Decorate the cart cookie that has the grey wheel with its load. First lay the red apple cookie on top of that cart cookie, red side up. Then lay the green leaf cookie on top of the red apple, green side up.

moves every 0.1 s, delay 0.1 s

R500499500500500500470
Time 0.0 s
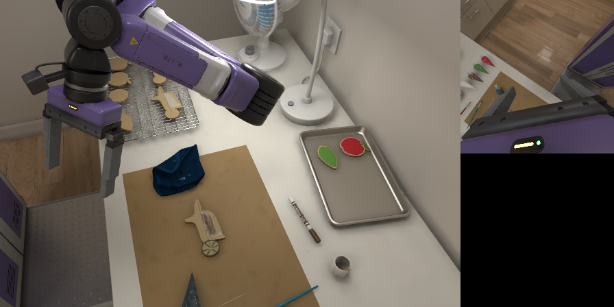C550 R433630339476589461411496546110e509624389

R504504497500499501500e505500510
R511511491501497502500e512498523
R522518487501495503500e517496538
R532524486501493504500e517500548
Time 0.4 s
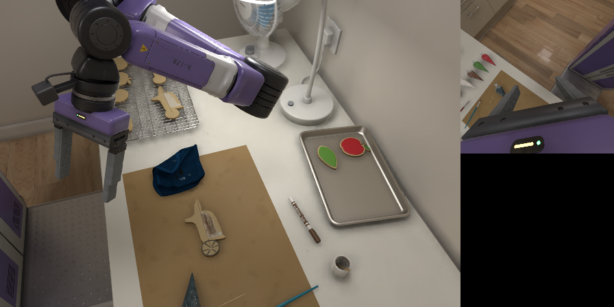C550 R436634336475589461410494544081e511624394

R539527489501490503500e510511546
R543527493501489502500
R545525498501489501500
R547523503501489499500
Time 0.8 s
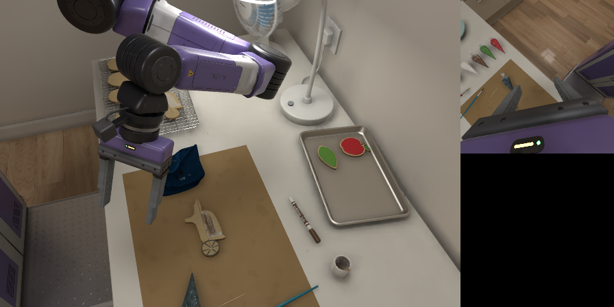C550 R454646332477589460405489530080e516628413

R548521507502488498500
R548520510502487498500
R548518512501487498500e494513532
R548516514501486497500e493512530
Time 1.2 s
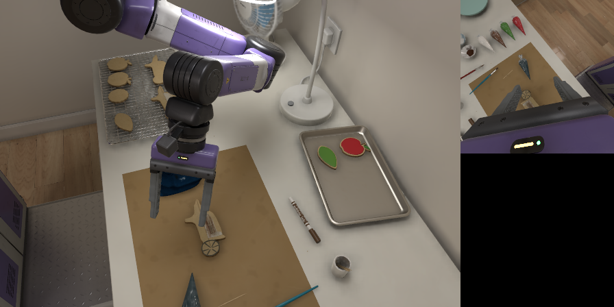C550 R476656335486590458401490511080e515635430

R550513515502485497500e494507528
R550511515502485497500
R550510516501484497500
R549508516501483497500
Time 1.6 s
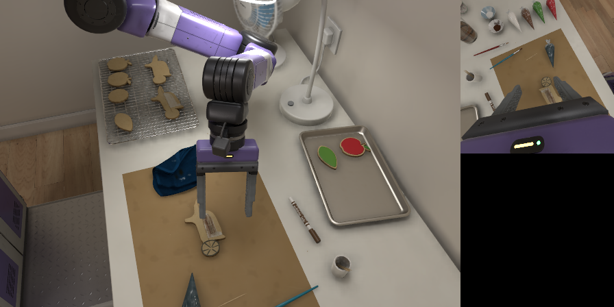C550 R498662342499591459401494489080e512639443

R548505517501482498500
R546503517502482498500
R545501518502482498500e498499510
R544499518501482499500
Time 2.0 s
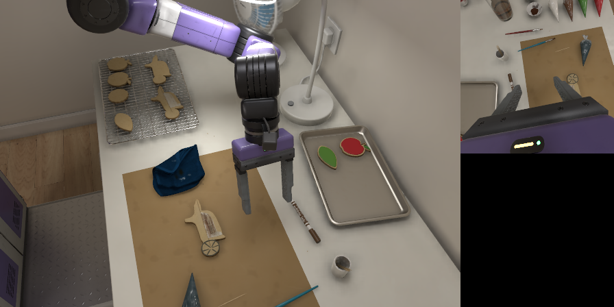C550 R520665349513592462408497462080e510639452

R543499519501483499500
R543499521501483499500
R543499523501482499500
R543499524501482499500
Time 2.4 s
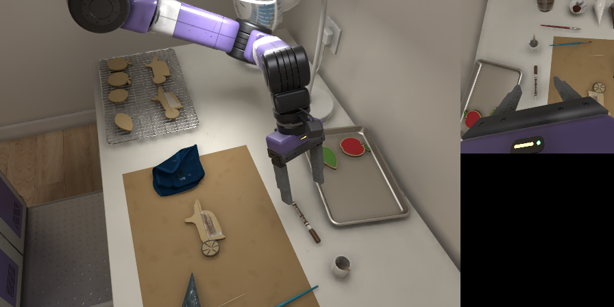C550 R540665358523592468421498439080e509637456

R541500527501482499500
R540502529501482499500e498500507
R538504533501482500500
R535507536501483500500
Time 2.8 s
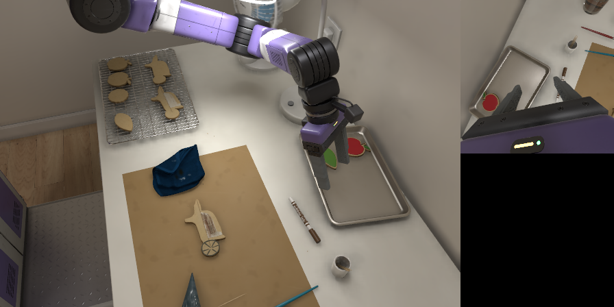C550 R558666371530592477441499419080e509636459

R533509539501483500500
R530512541501483500500
R526514543501483500500
R522516545500483501500
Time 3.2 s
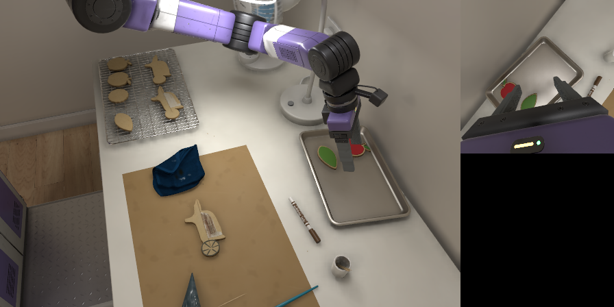C550 R573671389534593487464500407080e507636465

R518516543500485501500
R514515539501487500500
R509512530501490500500
R505508520500493500500
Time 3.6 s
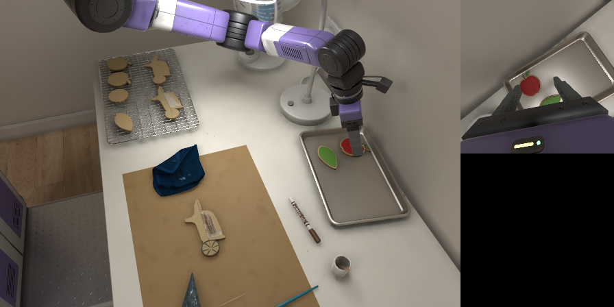C550 R580679407535593495486500401080e502639471

R502504510e495507501
Re498504499
hold
R499498500
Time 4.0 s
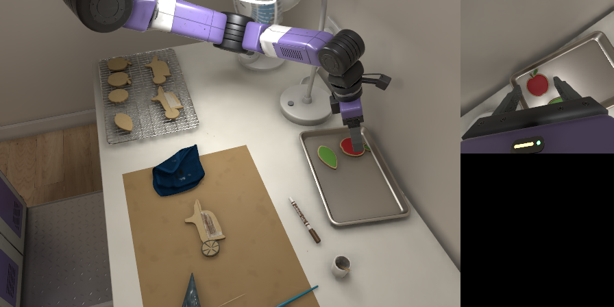C550 R581681411535593496490500401080e500642472

hold
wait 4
R499497499
hold
hold
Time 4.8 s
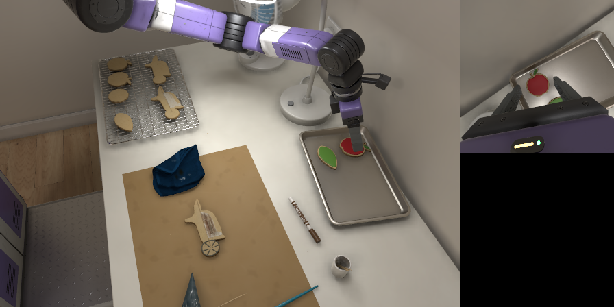C550 R581681411535593496490500401080e500641472

R500500500500499500500
R504509500
R507517500
R505517500
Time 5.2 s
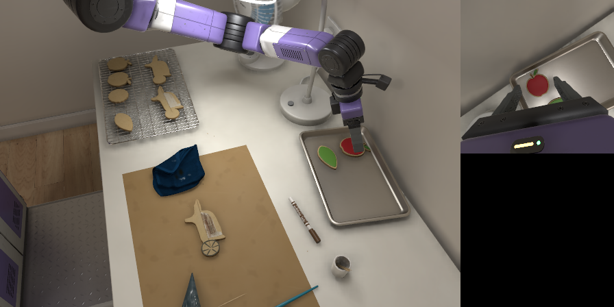C550 R582682411535593496491500400080e500642472

R501514500501500499497
R500510500
R499505500500500500500
R499502500500500500497
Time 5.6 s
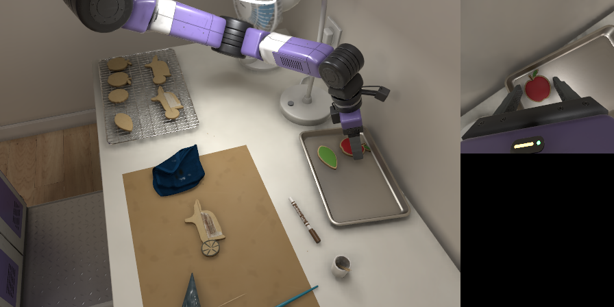C550 R583689411536593497491501400077e499644471

hold
R500498500500500500497
R500498500
R500499500500500500497
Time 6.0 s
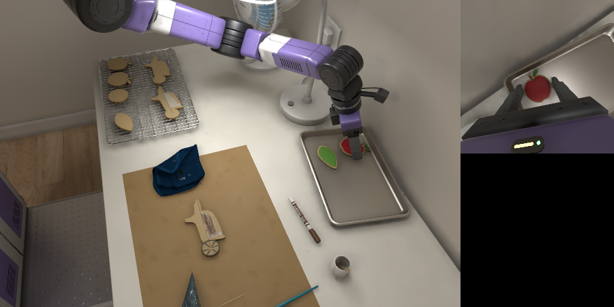C550 R583690411536593497491500400071e499645471

R499499499
R499499499500500500497
hold
hold
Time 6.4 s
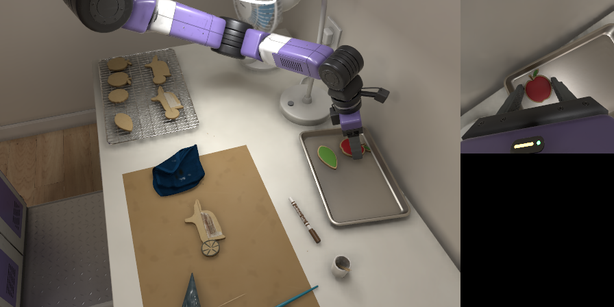C550 R583690411536593497491501400068e499645471

R494487495500503499500
R488476489499507498500
R478471480499512498500
R469473471500516499500
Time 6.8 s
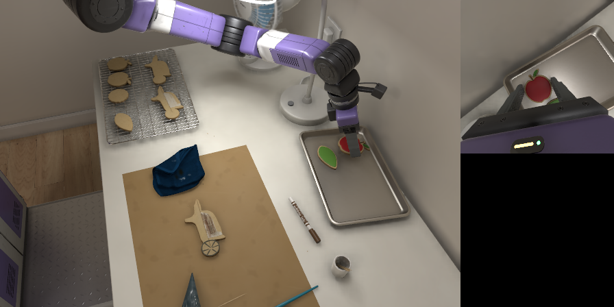C550 R579684408537593494483500401067e499644472

R462481466501517500500
R458489463501517501500
R456495463501517502500
R455499464501517502500e501506490
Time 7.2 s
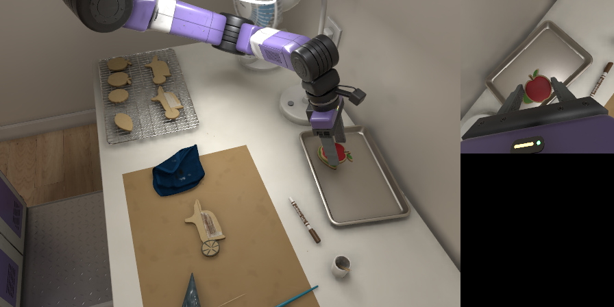C550 R562676393535593485458501409067e499642472

R454501465501517503500e501508489
R454501466500517503500
R453500468500518502500
R452498470500518501500
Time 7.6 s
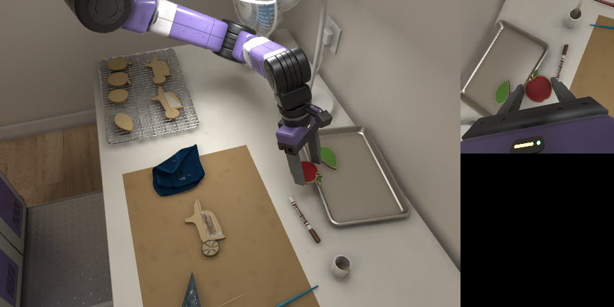C550 R542677377527594478436501423067e500645468

R451498471500517501500e509491494
R450498473499517501500e510490493
R449498475499517501500
R449500475499516501500
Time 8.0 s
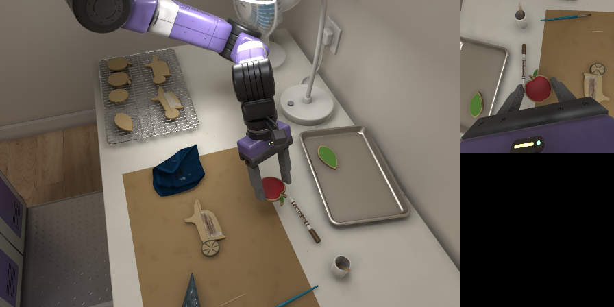C550 R520677365520594472418500443067e503643464

R449502476499515500500
R449504478499515500500
R452507481500513500500
R458509485500511500500
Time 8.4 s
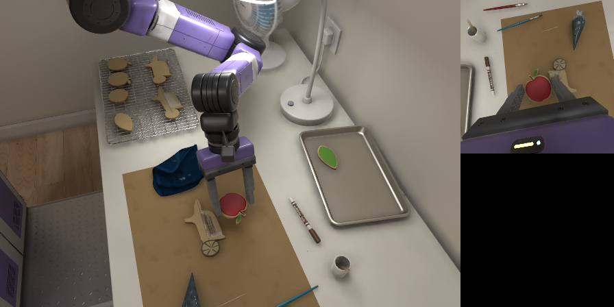C550 R498678355513594467407500464067e505645456

R470508490500507500500
R482505494500504500500
R491503497
hold
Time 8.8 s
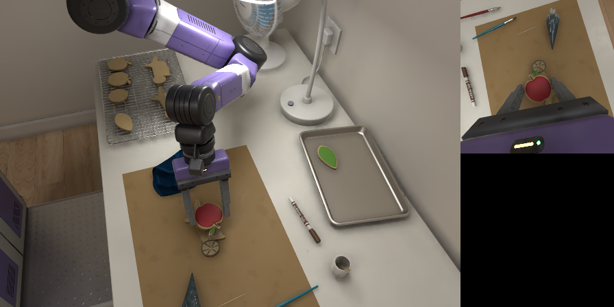C550 R486682351510594466404500473067e505647449

hold
hold
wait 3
R500499501
hold
